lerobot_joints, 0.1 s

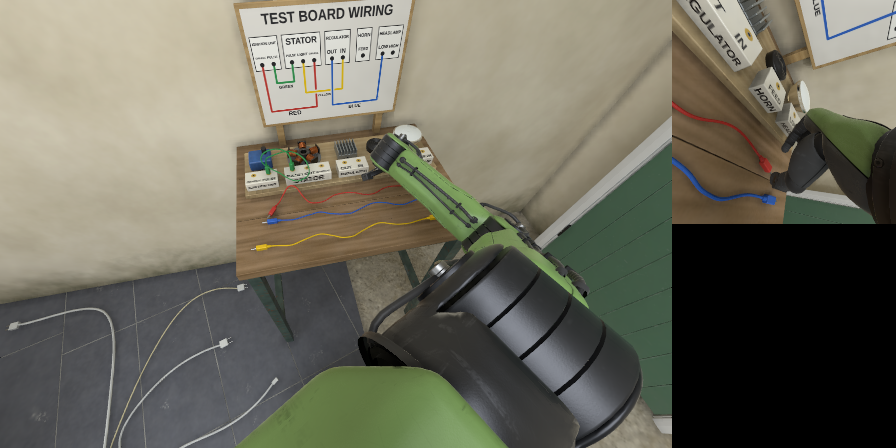R joints 6 49 92 -90 29, 413 -588 48, -41 -43 -80, 73 -69 0, 21, tips 15 22 124, 15 72 125, 6 43 74, -10 40 65. Torso joints 637. Base. Camera 107 -46 613, 46 -37 -81, -63 -78 0
{"j1.pos": 6.3, "j2.pos": 49.3, "j3.pos": 92.4, "j4.pos": -90.0, "j5.pos": 28.9, "grip.pos": 22, "thumb_x.pos": 15.5, "thumb_y.pos": 21.5, "thumb_z.pos": 123.9, "index_x.pos": 15.4, "index_y.pos": 71.6, "index_z.pos": 124.9, "middle_x.pos": 6.2, "middle_y.pos": 43.2, "middle_z.pos": 73.6, "ring_x.pos": -9.9, "ring_y.pos": 40.3, "ring_z.pos": 65.3, "t1.pos": 636.6, "forward.pos": 0.0, "left.pos": 0.0, "turn_left.pos": 0.0}

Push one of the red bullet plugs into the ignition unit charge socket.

{"j1.pos": 6.3, "j2.pos": 49.4, "j3.pos": 92.6, "j4.pos": -89.9, "j5.pos": 28.5, "grip.pos": 25, "thumb_x.pos": 15.3, "thumb_y.pos": 19.7, "thumb_z.pos": 124.2, "index_x.pos": 15.3, "index_y.pos": 73.7, "index_z.pos": 125.2, "middle_x.pos": 6.2, "middle_y.pos": 43.3, "middle_z.pos": 74.7, "ring_x.pos": -9.9, "ring_y.pos": 40.3, "ring_z.pos": 66.3, "t1.pos": 636.6, "forward.pos": 0.0, "left.pos": 0.1, "turn_left.pos": 0.0}
